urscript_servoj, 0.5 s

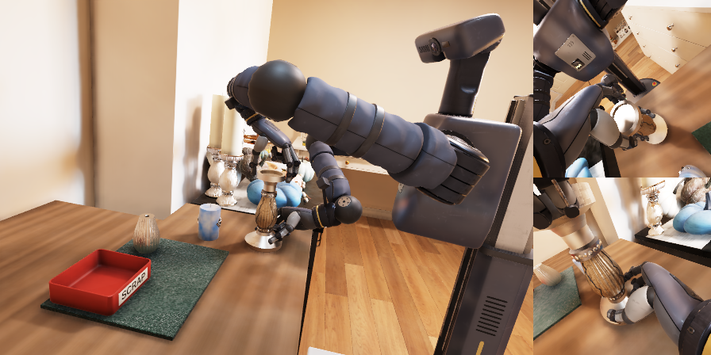R joints 83 -5 -119 116 -164 103 11, 428 124 28, 53 64 -56, 77 -63 0, 41, tips 18 9 125, 17 85 126, 6 45 65, -10 42 58, -22 41 53. L joints 110 30 -104 88 141 -104 -114, 433 130 195, 0 0 -100, 99 12 0, 77, tips 15 -1 124, 24 -93 125, 6 -93 125, -10 -41 66, -21 -40 59. Torso joints 597. Camera 154 874 397, 35 -90 -26, -91 -39 11
servoj([1.4504, -0.0819, -2.0843, 2.0234, -2.8618, 1.7947, 0.1870]) # right
rq_move(146) # right
set_thumb([0.018, 0.009, 0.125]) # right
set_index([0.017, 0.085, 0.126]) # right
set_middle([0.006, 0.045, 0.065]) # right
set_ring([-0.010, 0.042, 0.058]) # right
set_little([-0.022, 0.041, 0.053]) # right
servoj([1.9283, 0.5248, -1.8115, 1.5391, 2.4668, -1.8133, -1.9871]) # left
rq_move(50) # left
set_thumb([0.015, -0.001, 0.124]) # left
set_index([0.024, -0.093, 0.125]) # left
set_middle([0.006, -0.093, 0.125]) # left
set_ring([-0.010, -0.041, 0.066]) # left
set_little([-0.021, -0.040, 0.059]) # left
set_torso([0.597])

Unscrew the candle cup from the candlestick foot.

servoj([1.4429, -0.0820, -2.0906, 2.0116, -2.8584, 1.7813, 0.1857]) # right
rq_move(186) # right
set_thumb([0.014, 0.015, 0.125]) # right
set_index([0.015, 0.078, 0.126]) # right
set_middle([0.006, 0.045, 0.064]) # right
set_ring([-0.010, 0.043, 0.058]) # right
set_little([-0.021, 0.041, 0.053]) # right
servoj([2.0089, 0.3543, -1.8878, 1.5943, 2.2532, -2.0128, -2.6899]) # left
rq_move(76) # left
set_thumb([0.015, -0.006, 0.124]) # left
set_index([0.024, -0.088, 0.125]) # left
set_middle([0.006, -0.088, 0.125]) # left
set_little([-0.021, -0.040, 0.058]) # left
set_torso([0.598])
